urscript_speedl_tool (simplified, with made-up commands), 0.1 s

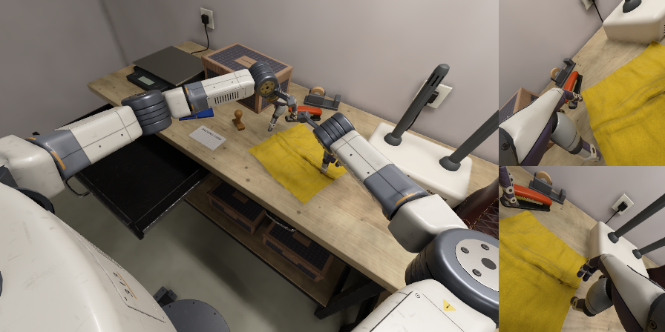R 267 538 453, -2 100 -2, 78 3 62, 40, tips 15 19 124, 24 74 125, 6 74 126, -10 40 66, -21 39 60. L 136 537 654, -1 100 -1, -78 -2 -62, 96, tips 15 11 123, 24 -104 125, 6 -106 125, -10 -40 65, -22 -39 60. Base. Camera 1510, 2 77 64, 100 -3 0

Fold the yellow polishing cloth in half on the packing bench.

right: speedl(in_tool([-0.002, 0.005, 0.016, 0.00, 0.00, 0.00]), a=5)
right: rq_move(149)
right: set_thumb([0.000, 0.000, 0.000])
right: set_index([0.000, 0.000, 0.000])
right: set_middle([0.000, 0.000, 0.000])
right: set_ring([0.000, 0.000, 0.000])
right: set_little([0.000, 0.000, 0.000])
left: speedl(in_tool([0.005, 0.007, 0.016, 0.00, 0.00, 0.00]), a=5)
left: rq_move(62)
left: set_thumb([0.001, -0.029, 0.002])
left: set_index([0.000, 0.031, 0.003])
left: set_middle([0.000, 0.031, 0.004])
left: set_ring([0.000, 0.000, 0.000])
left: set_little([0.000, 0.000, 0.000])
set_base([0.000, 0.000, 0.00])
